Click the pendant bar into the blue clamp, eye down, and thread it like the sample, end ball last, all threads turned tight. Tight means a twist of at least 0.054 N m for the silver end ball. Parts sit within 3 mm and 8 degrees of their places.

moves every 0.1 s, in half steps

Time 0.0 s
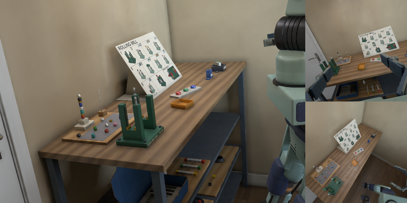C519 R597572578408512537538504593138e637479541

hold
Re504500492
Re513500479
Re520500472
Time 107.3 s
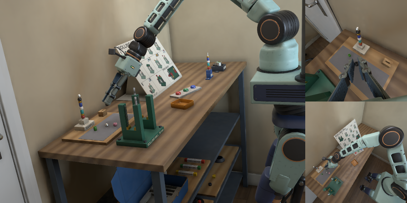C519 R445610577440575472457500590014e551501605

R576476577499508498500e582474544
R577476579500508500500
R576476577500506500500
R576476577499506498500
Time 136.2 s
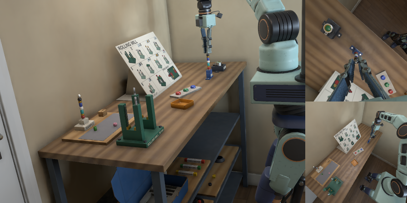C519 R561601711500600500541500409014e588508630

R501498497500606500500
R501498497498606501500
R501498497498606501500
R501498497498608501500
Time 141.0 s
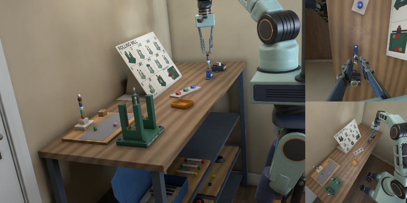C519 R561601710500600500400500507024e577508627

R500500500502392499500
R502500499502394499500
R500500500500394500500
R501500502500392500500
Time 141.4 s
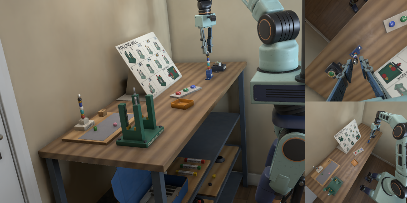C519 R561601710500600500426500433024e581507628

R501500502500394500500
R500500500502394499500
R500500500502394499500
R500500500499394498500
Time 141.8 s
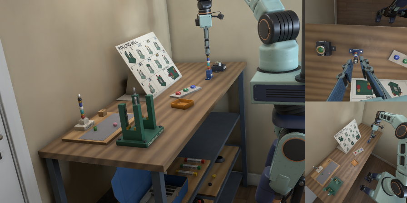C519 R561601711500600500498500400024e586507629

R500500500499394498500
R502500499500394500500
R502500499500396500500
R502500499500392500500
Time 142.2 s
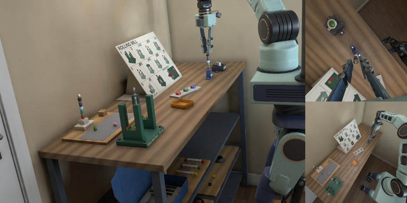C519 R561601711500600500571500430024e590508631

R500502500500394500500
R500502500500396500500
R500500500502394499500
R500500500502400499500
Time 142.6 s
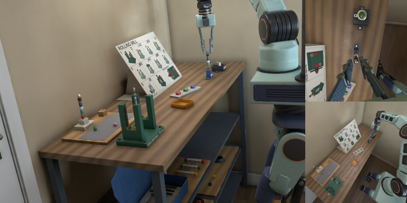C519 R561601711500600500600500503024e595509632

R500500500500440500500
R500500500500478500500
hold
hold
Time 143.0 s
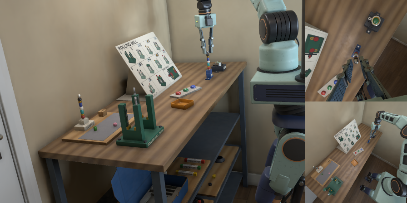C519 R561601710500600500595500530024e596509632

R501500502500502500485
hold
hold
hold
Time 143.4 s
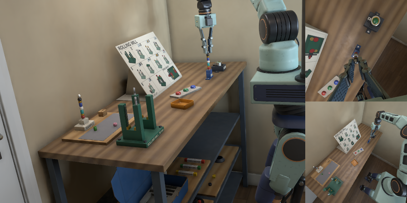C519 R561601711500600500595500530014e596510632

hold
hold
R500500500498508501500
R499500498498544501500
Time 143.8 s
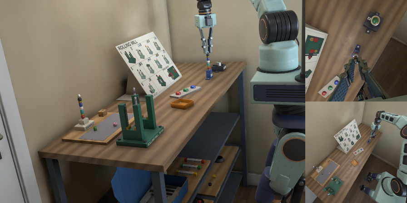C519 R561601711500600500596500529013e596510632

R499500498500584500500
R499500498500604500500
R500500500500606500500
R500500500500606500500
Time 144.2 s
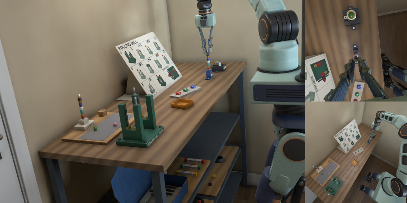C519 R561601711500600500591500458013e592508631

R500500500500606500500
R500500500500606500500
R500500500500606500500
R499498498500606500500
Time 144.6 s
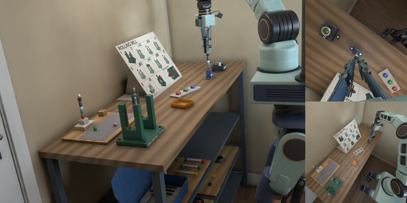C519 R561601711500600500532500405013e587508630

R501498497500606500500
R501498497500606500500
R501498497500608500500
R501498497498606501500
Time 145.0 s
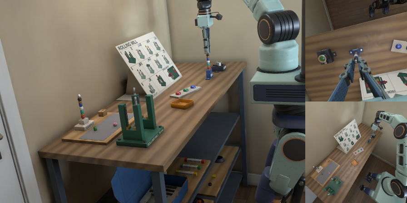C519 R561601711500600500453500412013e583507628

R501498497498604501500
R499498496500606500500
R499498496500608500500
R498498497498606501500
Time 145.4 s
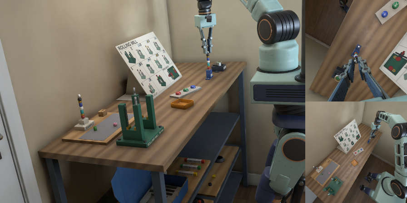C519 R561601711500600501404500473013e578507627

R498498497498606501500
R497498495498604501500
R497498495498606501500
R497498495498608501500
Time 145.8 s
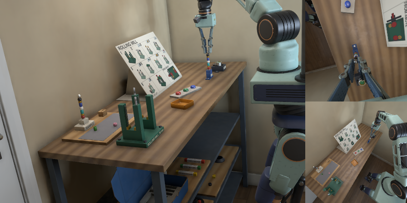C519 R561601711500600500414500551013e574509626

R497498495498606501500
R495498496500606500500
R495498496500606500500
R495498496498604501500
